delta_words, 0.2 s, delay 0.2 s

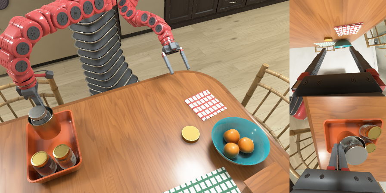R -437 652 555, 0 100 0, 27 0 -96, 2. L 148 704 829, 33 48 -81, 93 0 38, 80. Camera 1588, -3 73 68, 100 4 0

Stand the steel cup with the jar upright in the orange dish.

R left 4 down 72 tipnear 1 cw 5 close 2 L right 0
